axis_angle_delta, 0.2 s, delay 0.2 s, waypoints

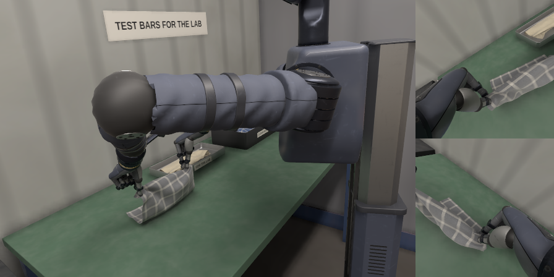R 462 -81 129, 4 20 -98, 98 -22 0, 0, tips 15 40 126, 19 53 126, 6 45 63, -10 43 56, -22 42 51. L 535 116 128, -9 -19 -98, -90 44 0, 0, tips 14 -40 125, 17 -50 125, 6 -45 63, -10 -43 56, -22 -42 51. Base. Camera 83 809 530, 29 -90 -31, -96 -28 -9

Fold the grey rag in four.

right position: -0.4 -0.6 -1.5; rotation: 0.05 0.81 -0.59 5.3; thumb: 0.1 1.7 -0.5; index: 0.1 -1.5 -0.6; middle: 0.0 0.0 0.0; ring: 0.0 0.0 0.0; little: 0.1 0.0 0.0
left position: 0.5 -1.9 -2.0; rotation: 0.57 0.61 -0.55 5.7; thumb: 0.2 -1.5 -0.5; index: 0.2 1.2 -0.4; middle: 0.0 0.0 0.0; ring: 0.0 0.0 0.0; little: 0.0 0.0 0.0
base: -0.1 0.0 0.0
